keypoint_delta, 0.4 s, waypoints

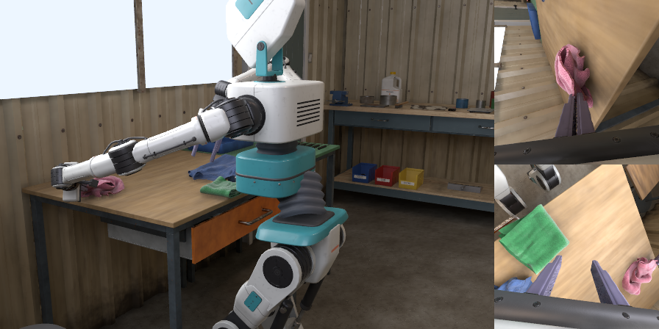R -164 362 1778, -32 94 -11, -92 -34 -22, 61. L -591 462 1695, -7 38 92, 3 93 -37, 3. Base. Camera 1303, 0 22 98, 100 0 0

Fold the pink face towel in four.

R501500500499499498499499498 L510439495500525486500519494 B500500500
